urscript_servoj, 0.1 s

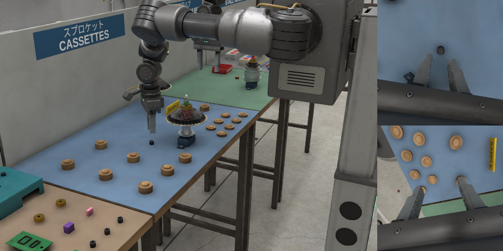R joints 115 30 -120 112 -66 13 79, 496 -234 220, 0 0 -100, 100 -1 0, 60. L joints 94 0 -127 73 -56 14 30, 575 71 64, 0 0 -100, 71 -71 0, 28. Torso joints 825. Base. Camera -190 1253 648, 43 -82 -38, -89 -46 0
servoj([2.0016, 0.5305, -2.1016, 1.9503, -1.1545, 0.2348, 1.3806]) # right
rq_move(116) # right
servoj([1.6372, 0.0018, -2.2086, 1.2664, -0.9752, 0.2411, 0.5302]) # left
rq_move(190) # left
set_torso([0.825])
set_base([0.000, 0.000, 0.0000])

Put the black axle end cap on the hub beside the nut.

servoj([2.0012, 0.5546, -2.1174, 1.9425, -1.1520, 0.2306, 1.3390]) # right
servoj([1.6366, 0.0028, -2.2092, 1.2668, -0.9740, 0.2403, 0.5305]) # left
set_base([0.000, 0.000, -0.0001])
